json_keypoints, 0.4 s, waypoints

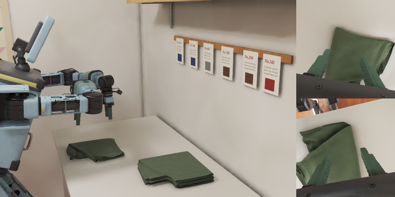R 352 101 959, -10 12 -99, 1 99 12, 61. L 540 107 958, 0 -5 -100, 1 -100 5, 61. Base. Camera 84 -1802 1589, 34 90 -26, 93 -36 -3
{"right": {"points": [364.5, 87.1, 1077.5, 351.5, 61.2, 954.2, 352.7, 141.7, 963.8]}, "left": {"points": [540.3, 113.8, 1077.6, 540.7, 66.8, 959.9, 540.2, 147.8, 955.6]}, "base": [0.0, 0.0, 0.000]}

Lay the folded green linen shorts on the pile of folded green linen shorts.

{"right": {"points": [347.2, 144.6, 969.8, 338.8, 84.4, 858.1, 338.6, 167.6, 845.1]}, "left": {"points": [538.9, 143.9, 967.6, 539.0, 82.8, 856.1, 539.2, 165.8, 842.3]}, "base": [0.0, 0.2, 0.000]}
